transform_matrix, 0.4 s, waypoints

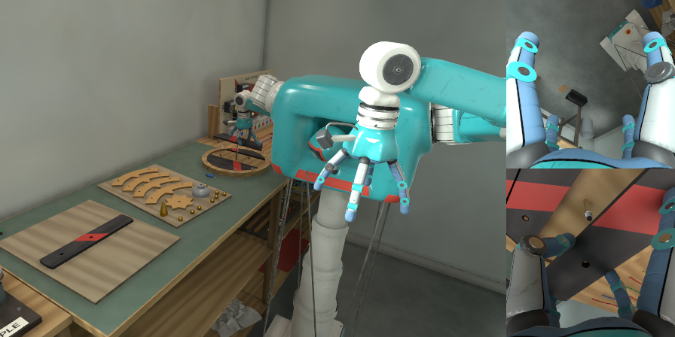R -349 -538 966, -13 1 -99, -99 10 13, 51, tips 0 -31 123, 88 0 115, 0 34 123, -85 0 117. L 483 124 1243, 0 0 -100, 0 -100 0, 126, tips 0 73 123, 73 0 123, 0 -73 123, -73 0 123. Base. Camera 1025 177 1504, -83 -40 -40, -46 89 7
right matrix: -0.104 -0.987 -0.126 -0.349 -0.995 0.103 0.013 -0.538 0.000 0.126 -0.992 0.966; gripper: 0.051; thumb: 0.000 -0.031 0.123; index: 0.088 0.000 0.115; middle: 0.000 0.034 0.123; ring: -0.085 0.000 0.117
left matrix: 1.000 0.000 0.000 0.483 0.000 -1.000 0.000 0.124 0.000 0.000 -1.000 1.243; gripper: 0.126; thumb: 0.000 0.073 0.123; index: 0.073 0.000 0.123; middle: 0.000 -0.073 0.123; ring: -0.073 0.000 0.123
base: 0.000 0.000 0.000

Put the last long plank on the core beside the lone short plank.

right matrix: -0.041 -0.990 -0.134 -0.383 -0.999 0.040 0.010 -0.534 -0.005 0.135 -0.991 0.919; gripper: 0.037; thumb: 0.000 -0.017 0.118; index: 0.083 0.000 0.119; middle: 0.000 0.013 0.116
left matrix: 1.000 0.000 0.000 0.484 0.000 -1.000 0.000 0.124 0.000 0.000 -1.000 1.242
base: -0.001 0.000 0.000
